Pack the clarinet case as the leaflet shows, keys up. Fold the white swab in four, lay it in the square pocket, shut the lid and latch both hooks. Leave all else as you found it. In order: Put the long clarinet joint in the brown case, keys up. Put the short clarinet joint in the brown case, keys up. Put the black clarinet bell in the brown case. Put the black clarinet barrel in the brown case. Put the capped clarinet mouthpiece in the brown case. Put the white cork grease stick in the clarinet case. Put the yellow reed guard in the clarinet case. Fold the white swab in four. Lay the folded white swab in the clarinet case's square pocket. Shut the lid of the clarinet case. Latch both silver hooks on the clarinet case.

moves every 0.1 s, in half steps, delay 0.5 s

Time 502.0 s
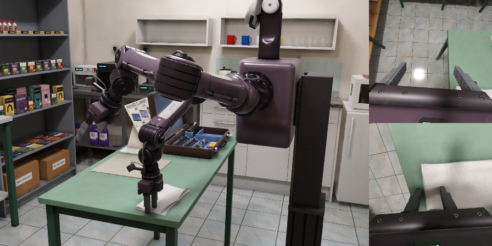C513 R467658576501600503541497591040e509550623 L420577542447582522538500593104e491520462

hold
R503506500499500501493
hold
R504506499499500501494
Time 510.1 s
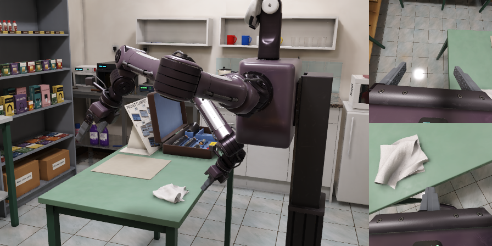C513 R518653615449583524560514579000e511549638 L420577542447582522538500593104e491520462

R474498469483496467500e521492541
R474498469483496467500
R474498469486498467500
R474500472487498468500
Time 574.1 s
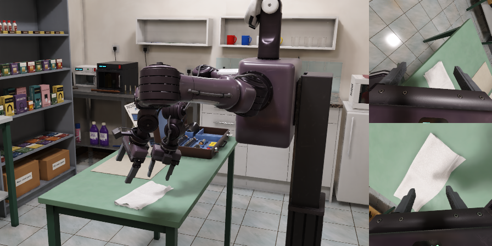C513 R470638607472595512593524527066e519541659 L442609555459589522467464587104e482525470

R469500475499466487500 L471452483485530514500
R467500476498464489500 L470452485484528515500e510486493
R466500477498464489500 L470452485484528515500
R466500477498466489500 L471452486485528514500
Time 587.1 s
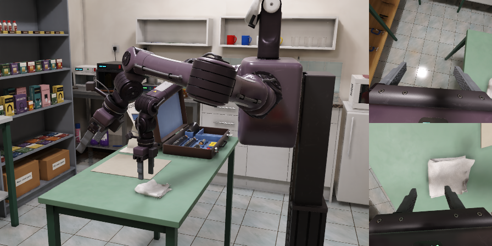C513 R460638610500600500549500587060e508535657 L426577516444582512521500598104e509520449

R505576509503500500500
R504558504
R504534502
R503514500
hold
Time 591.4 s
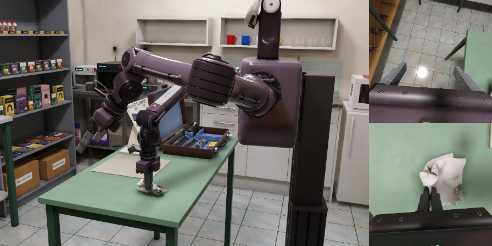C513 R463649616501600501549499587004e510539660 L425577516444582512521500598104e509520449

R511436563500488500500
R500446571500484500500e533470524
R488456576501478499500e525472515
R481468577501474499500e515480508
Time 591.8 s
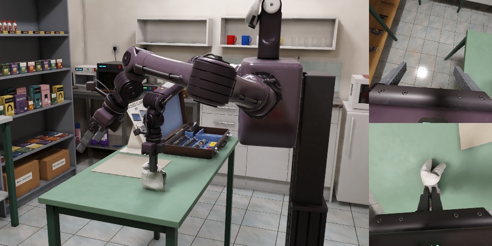C513 R467634623499600500549500587004e516532669 L426577516444582512521500598104e509520449

R480476570500476500500e508488503
R482482554500480500500
R488486538500486500500
R496492520501492501500
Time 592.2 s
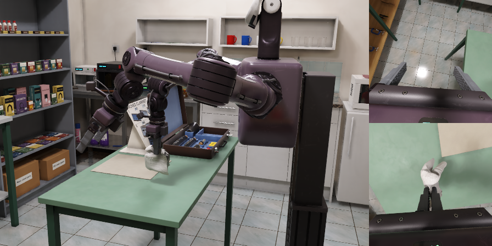C513 R469619639500600500540501592004e528523678 L426576516444582512521500598104e509520449

hold
hold
R501500499
hold
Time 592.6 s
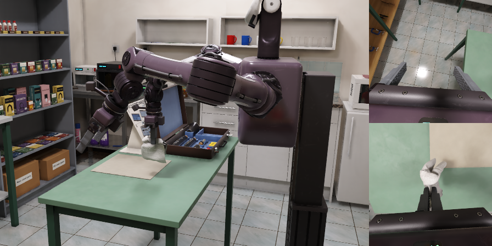C513 R465614651500600499525500597004e530521679 L426577516444582512521500598104e509520449

hold
hold
hold
hold
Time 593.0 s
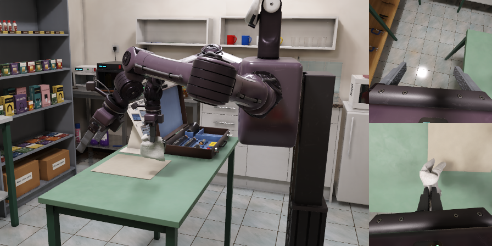C513 R464614654500600500522500598004e530520679 L426577516444582512521500598104e509520449

hold
hold
hold
hold
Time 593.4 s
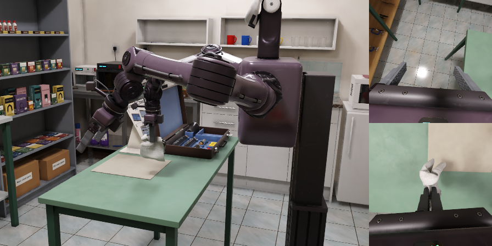C513 R464614654500600500522500598004e530520679 L426577516444582512521500598104e509520449

hold
hold
hold
B500499500
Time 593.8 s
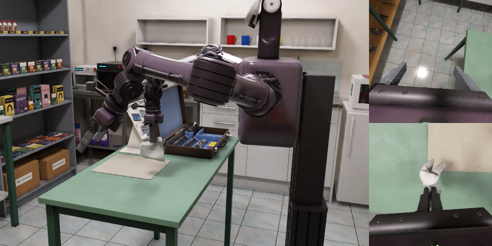C513 R464614654500600500522500598004e530520679 L426577516444582512521500598104e509520449

B499495500
B498489499
B498484499
B497479498
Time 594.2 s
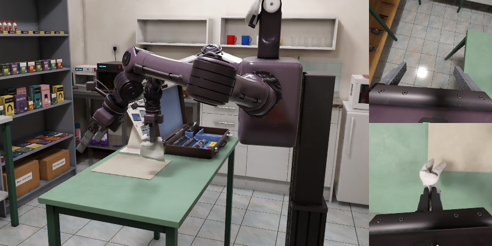C513 R464614654500600500522500598004e530520679 L426577516444582512521500598104e509520449

B496474498
B496469497
B495465497
B494460497
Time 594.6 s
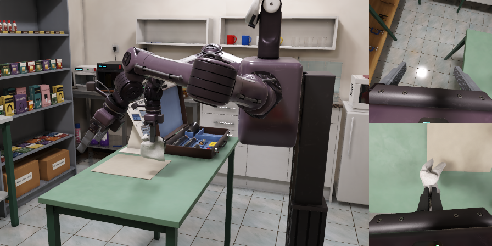C513 R465614655500600500522500598004e531520681 L426577518444582512521500598104e510520451

B494456497
B493452496
B493449495
B492445495
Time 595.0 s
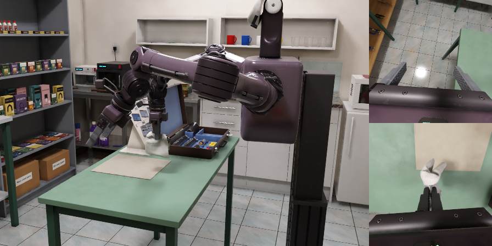C513 R469614667500600500522500597004e536520692 L430577530444582513522500598104e513520462

B492442495
B491440495
B491438495
B491435495
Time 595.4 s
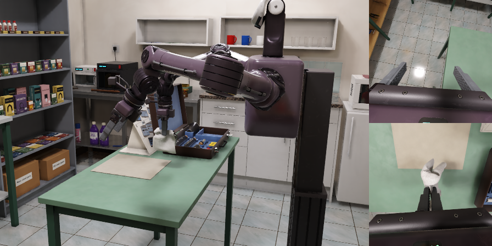C513 R477614686500600500523500597004e544520710 L437577549444582513523500597104e519520481

B490433495
B490432494
B490431494
B490431494
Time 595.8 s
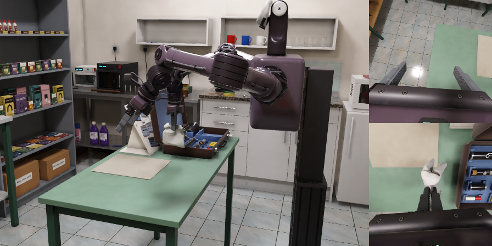C513 R488614712500600500525500597004e555520735 L446577576444582514525500597104e527520505

B490431495
B490431495
B490432494
B490433494
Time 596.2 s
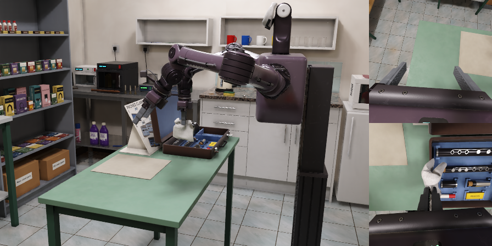C513 R501614741500600500526500596004e569520763 L456577605444582515526500596104e537520534

B491435494
B491436495
B491438495
B491441496
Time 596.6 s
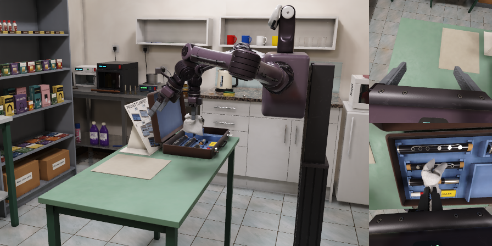C513 R516614771500600500528500596004e583520792 L468577637445582516528500596104e547520564

B492444495
B493447495
B493451496
B493455497
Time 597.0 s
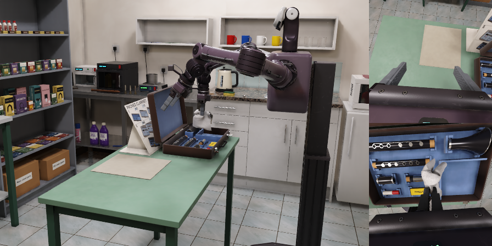C513 R532614804500600500530500595004e601520826 L482577670445582517530500595104e560520598

B494459497
B495463497
B495467497
B496472498
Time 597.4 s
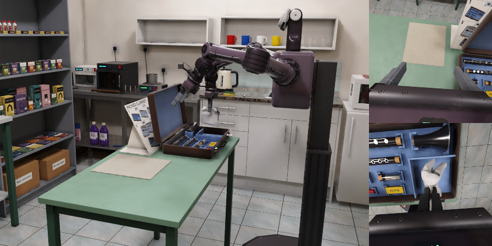C513 R543614825500600500531500595004e611520843 L491576692445582517531501595104e567520616

B497477498
B498482498
B498487499
B499492500
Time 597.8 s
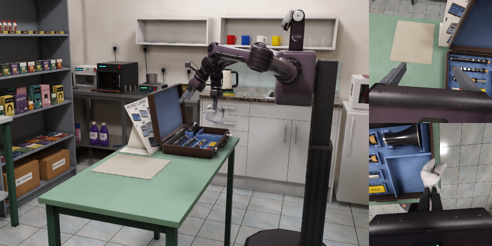C513 R552614843500600500532500595004e620520860 L499576710445582518532501595104e575520633

hold
hold
hold
hold
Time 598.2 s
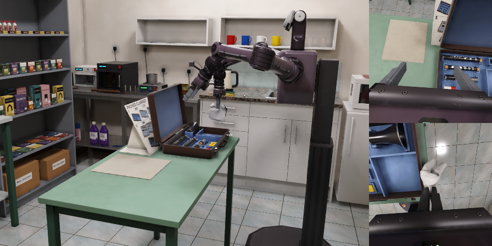C513 R558614854500600500533500594004e627520871 L504576722445582518533501595104e579520645

hold
hold
hold
hold
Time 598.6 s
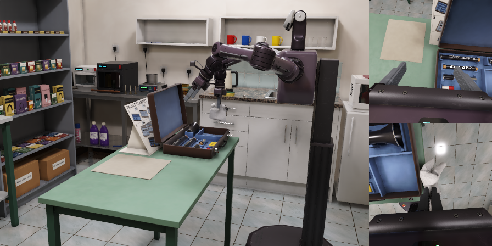C513 R558614855500600500533500594004e627520872 L504577722445582518533500595104e580520645

hold
R500520492 L495496524501500501500
R498544483 L486490553501500504500
R493558474504500499500 L478488577501500504500
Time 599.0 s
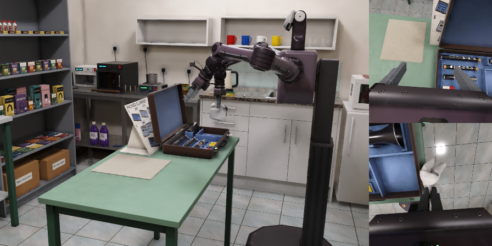C513 R558614854500600500533500594004e627520872 L504577722445582518533500595104e580520645

R489560464509500498500 L473486592501500504500
R487556450513500496500 L473484598501500507500
R481546438516500496500 L475482594501500507500e455470584
R480538428519500494500 L475482594504500507500e461472587
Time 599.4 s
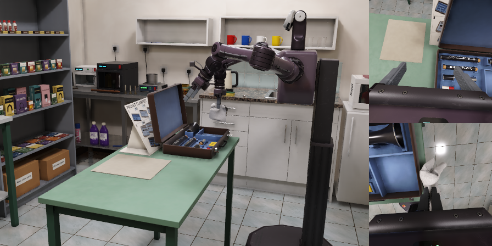C513 R558615854500600500533500594004e626521872 L504576724445581519532500595104e578519647

R480532428521500494500 L475482594504500507500e465480589
R479534430521500494500 L475484594503500506500e469488594
R480538431520500492500 L475484597503502506500e475492594
R483542437514500495500 L473484598503502506500
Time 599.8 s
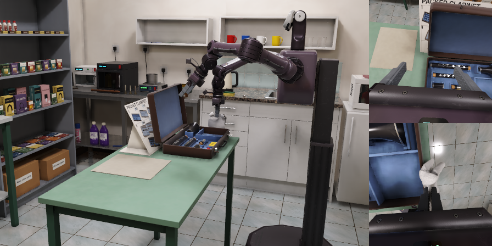C513 R555628846502600506533494594004e616527866 L498574743442579519532501595104e568512662

R484546444507500499500 L475482597504500507500
R488544457 L476482595502500509500
R492538467 L476482595501500507500
R494534473499498501500 L478484591503500506500
